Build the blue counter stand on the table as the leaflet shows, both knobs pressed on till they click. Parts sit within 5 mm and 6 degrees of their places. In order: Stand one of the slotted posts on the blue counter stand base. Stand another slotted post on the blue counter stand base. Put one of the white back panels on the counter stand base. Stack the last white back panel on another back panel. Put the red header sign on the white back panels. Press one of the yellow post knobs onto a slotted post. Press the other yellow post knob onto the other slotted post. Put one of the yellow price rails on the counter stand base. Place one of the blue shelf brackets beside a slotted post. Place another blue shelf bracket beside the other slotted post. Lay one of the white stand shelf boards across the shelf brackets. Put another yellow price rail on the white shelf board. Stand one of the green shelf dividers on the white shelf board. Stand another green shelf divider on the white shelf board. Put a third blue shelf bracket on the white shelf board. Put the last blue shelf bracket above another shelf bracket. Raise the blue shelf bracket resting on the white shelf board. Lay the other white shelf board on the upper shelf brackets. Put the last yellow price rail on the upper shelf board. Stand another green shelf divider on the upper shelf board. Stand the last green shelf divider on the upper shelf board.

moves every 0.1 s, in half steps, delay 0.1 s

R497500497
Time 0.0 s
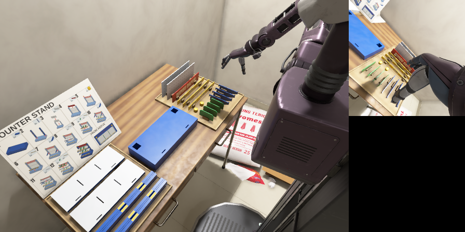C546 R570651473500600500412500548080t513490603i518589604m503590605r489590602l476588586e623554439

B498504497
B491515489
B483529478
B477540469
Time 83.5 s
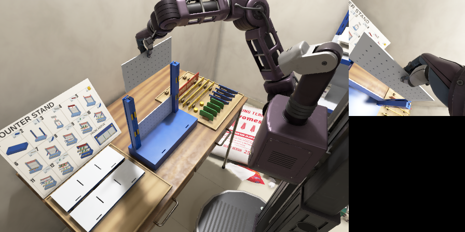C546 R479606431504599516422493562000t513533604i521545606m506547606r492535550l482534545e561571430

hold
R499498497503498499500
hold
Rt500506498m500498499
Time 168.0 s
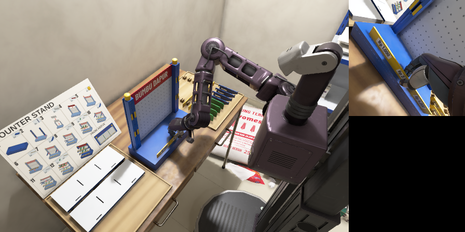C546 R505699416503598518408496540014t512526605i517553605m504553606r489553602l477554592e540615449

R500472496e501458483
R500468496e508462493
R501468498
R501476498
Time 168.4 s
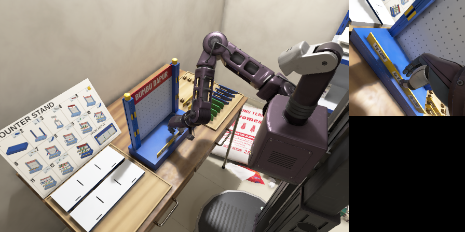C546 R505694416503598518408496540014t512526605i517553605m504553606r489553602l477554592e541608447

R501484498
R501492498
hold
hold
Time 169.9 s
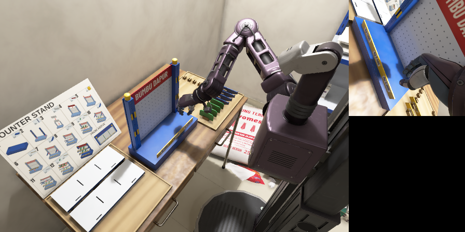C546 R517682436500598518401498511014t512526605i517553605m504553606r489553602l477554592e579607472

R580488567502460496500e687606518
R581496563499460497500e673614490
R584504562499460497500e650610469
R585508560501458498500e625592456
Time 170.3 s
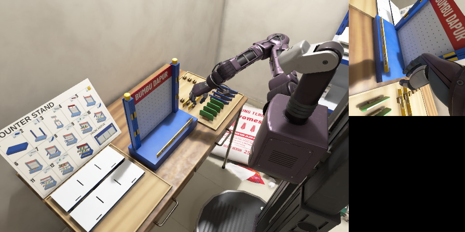C546 R533679450496598517401499483014t512526605i517553605m504553606r489553602l477554592e616626477

R585514560501458498500
R584520562502460496500
R579524562502460496500
R576526565502460496500
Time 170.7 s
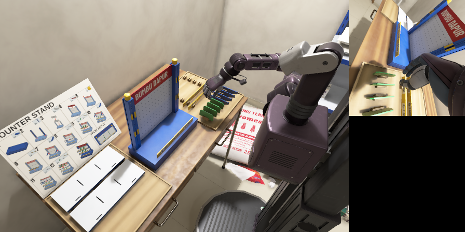C546 R550681462492599515410499456014t512526605i517553605m504553606r489553602l477554592e639642467

R573528568500460496500
R569530571500460496500e509490495
R562532576502458496500e493470510
R556532580502458495500e476458524
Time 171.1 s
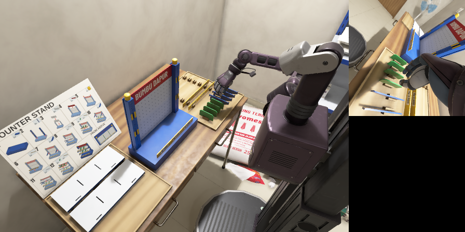C546 R565687476489599512426500433014t512526605i517553605m504553606r489553602l477554592e645645462

R546532582502460495500e461456533
R534530579502464496500e448464538
R521524564502472496500e450472532
R512518543502482496500
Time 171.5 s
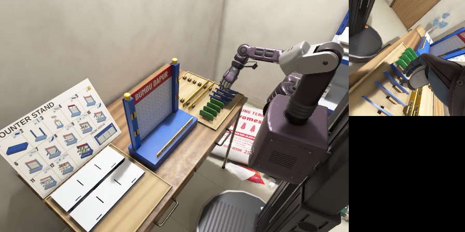C546 R574692490488599509444501417014t512526605i517553605m504553606r489553602l477554592e639637468

R504516521502490496500
R501514507
R500512500
R499508497
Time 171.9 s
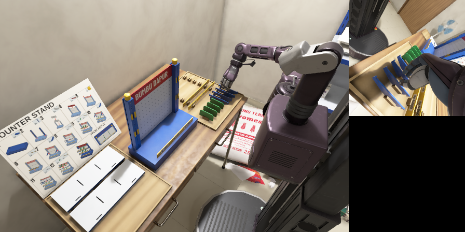C546 R577697498489599508454502411014t512526605i517553605m504553606r489553602l477554592e633635471

hold
hold
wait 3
R498500499
hold
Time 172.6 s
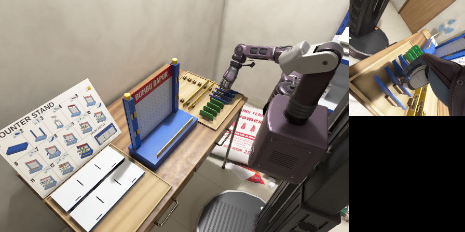C546 R577698498489599508454502411014t512526605i517553605m504553606r489553602l477554592e633635471

hold
hold
R498516499t500501500i501499500m500499500
R498534499
R498538499
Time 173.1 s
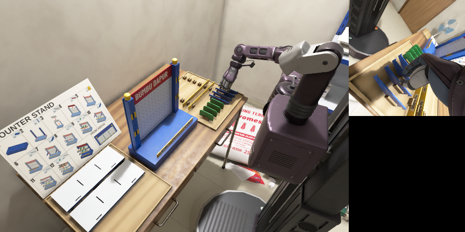C546 R576698499489599508454502411014t512526605i517553605m504553606r489553602l477554592e632635471

R499530497
R499520497
R501516498
R500512500
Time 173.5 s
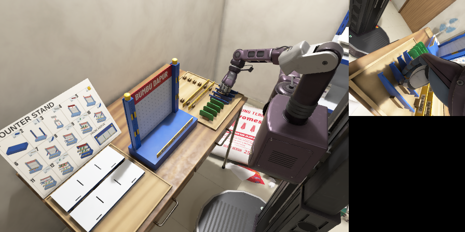C546 R576706499489599508454502411012t512526605i518552605m504552606r489553602l477554592e630635472

R498508499
R499504497
hold
hold
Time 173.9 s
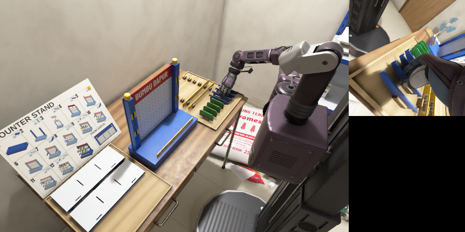C546 R576708499489599508454502411012t512526605i518552605m504552606r489553602l477554592e629635473

hold
Rt500505500i500495500m500494500r500495500l500494499
hold
Rt500505500i500494500m500494500r500494500l500494500
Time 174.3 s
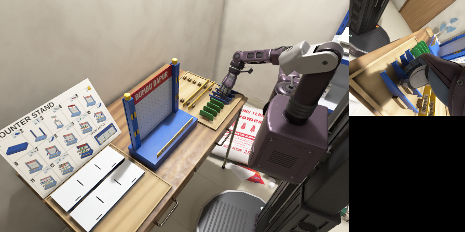C546 R577708499489599508454502411010t512527605i518551606m504551606r489552602l477553592e629635473

Rt500505500i499494500m500494500r500494500l500495500
Rt500505500i499495500r500494500l500495500
Rt500503499i500498499m500499499r501493500l500493500
R498500499t501507497i500496498m500499498
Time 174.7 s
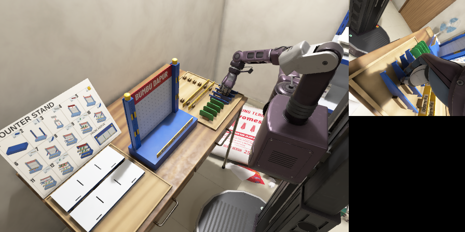C546 R577708499489599508454502411000t512532605i518545606m504544606r489544603l476546592e629635473

Ri500497498
Rt501511497i500496498m500497499r500498499l501498500
Rt500510498m500497500
R499496497t500513496i500495498
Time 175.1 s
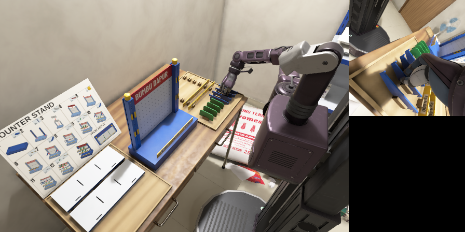C546 R576708499489599508454502411000t513531605i518543606m504543605r490540603l476540592e629635473

R499490497i499495498m500497499
R501480498
R501468498
R493456492
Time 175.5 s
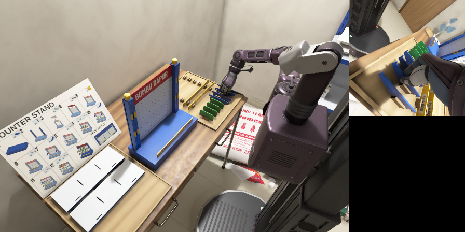C546 R576705499489599508454502411000t513531605i518543606m503542605r489540602l477540592e630635472

R482448481
R467444461
R450446440
R437450426
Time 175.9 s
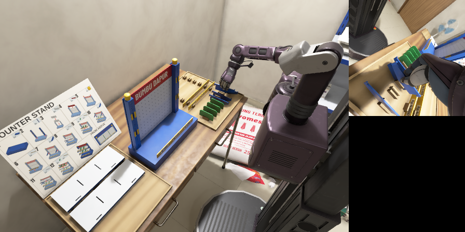C546 R572695493489599509454503411000t512531605i517543606m503542605r489540602l477540592e633635471

R431456419501498503500
R429464413
R430470411
R428476411
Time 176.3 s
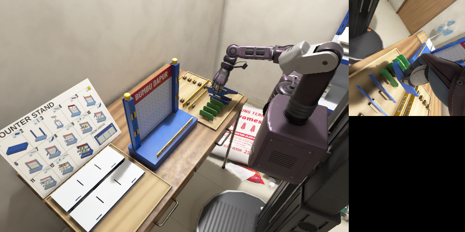C546 R558687477488599510455503411000t513531605i517543606m503542605r489540602l477540592e633634471

R428480411
R429484409499500502500
R429486409
R429490409499500502500
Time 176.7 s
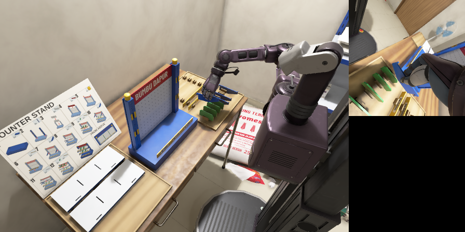C546 R544683459488599510455503411000t513531605i517543606m503542605r489540602l477540592e624633475

R427492408
R428494406499500502500
R430496407t500513496i500497499m500496498r500499500
R429496409501500503500
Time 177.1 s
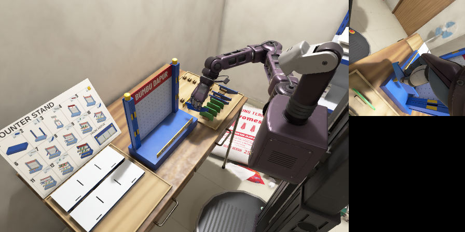C546 R529682440487599509455503411000t513531605i517543606m503542605r489540602l477540592e608632478

R429496409
R429496409498500504500
R429498409498500504500
R429498409
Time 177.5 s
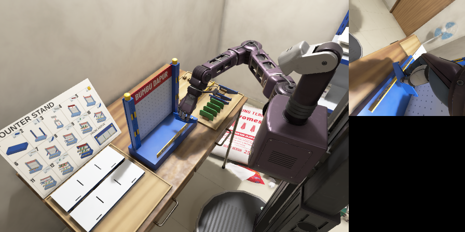C546 R515681422486599509455502411000t512531605i518543606m503542605r489540603l477540592e586632478

R427496410501500503500e387442458
R426494412e391440449
R424490415503500503500t499513495e397466441
R428492417e409490439
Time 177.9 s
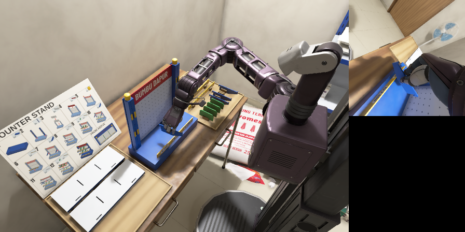C546 R500680404485598510455502411000t513531605i518543606m503542605r489540603l477540592e562624469

R427490423
R438488439
R452490456
R468496479501500503500
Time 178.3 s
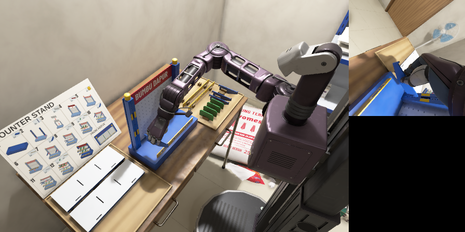C546 R486679389485598510455502410000t512531605i518543606m503542605r489540603l477540592e546623457

R480500495
R489502504499500502500
R493502506
hold
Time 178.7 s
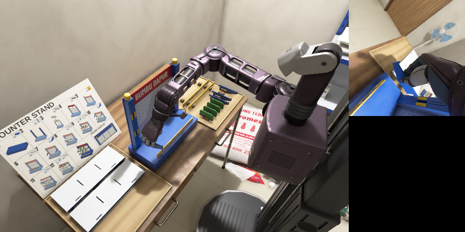C546 R482679388484598510456501410000t512531605i518543606m503542605r489540603l477540592e542624454

hold
hold
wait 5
R503498497508502510500t498513496
R503498497513504519500
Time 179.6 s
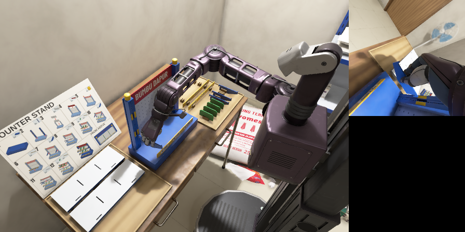C546 R482679389484598510456501410000t512532605i518543606m503542605r489540603l477540592e542625454

R499496497510504518500e503478499
R496498500
R489500504
R486498507m501495497
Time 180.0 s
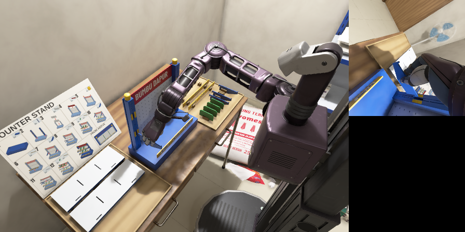C546 R481679389474595516453502412000t512532605i518543606m503542605r489540603l477540592e543621454

R485498509
R488498508
R491502505
R496504500
